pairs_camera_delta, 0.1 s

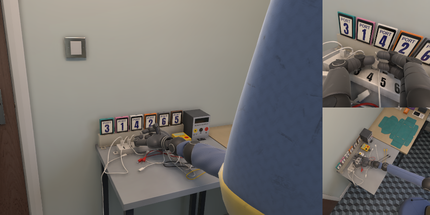R -91 132 1307, -61 -9 79, 77 -34 55, 4, tips 0 -14 159, 15 11 159, -15 14 159. Base. Camera 602, 4 -95 -31

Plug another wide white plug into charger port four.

position x=+0 y=+2 z=+0 rotation rx=+0.0 ry=+0.1 rz=-0.1 grip=-4 thumb thumb_x=+0 thumb_y=+8 thumb_z=-5 index index_x=+0 index_y=-4 index_z=-3 middle middle_x=+0 middle_y=-8 middle_z=-3 | base forward=+0 left=+0 turn_left=+0.0
